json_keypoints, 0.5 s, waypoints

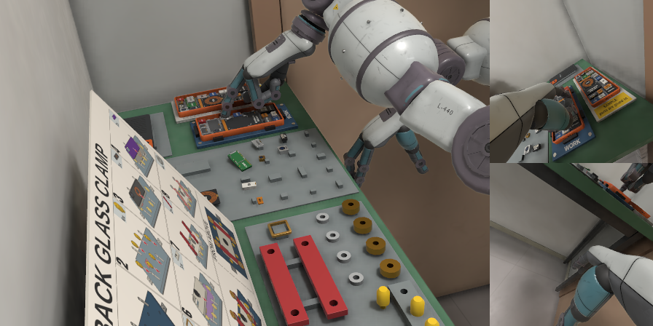R 350 -147 677, -9 -2 -100, 100 3 -9, 119, tips 21 -14 152, 30 130 154, 6 130 154. L 590 -126 867, 5 -1 -100, -98 -21 -4, 0, tips 45 -96 117, 41 -145 145, 7 -50 80. Base. Camera 585 902 1407, 6 -84 -54, -99 1 -11
{"right": {"points": [360.6, -144.8, 796.4, 280.4, -149.3, 683.4, 418.7, -144.6, 670.5], "thumb": [21.3, -13.7, 151.9], "index": [29.9, 129.6, 153.6], "middle": [5.8, 130.3, 154.5]}, "left": {"points": [583.9, -125.0, 986.9, 579.8, -127.8, 866.6, 599.3, -123.7, 867.5], "thumb": [44.5, -96.1, 117.3], "index": [40.5, -144.9, 145.2], "middle": [7.5, -50.0, 80.2]}, "base": [0.0, 0.0, 0.000]}

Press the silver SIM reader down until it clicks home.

{"right": {"points": [362.4, -144.6, 796.1, 282.1, -149.2, 683.2, 420.4, -144.5, 670.1], "thumb": [21.2, -13.5, 151.9], "index": [30.0, 129.5, 153.6], "middle": [5.7, 130.2, 154.5]}, "left": {"points": [595.9, -123.1, 992.8, 586.2, -125.3, 872.8, 605.7, -121.1, 872.8], "index": [39.7, -132.0, 150.6], "middle": [7.5, -50.0, 80.1]}, "base": [-0.1, 0.0, 0.000]}
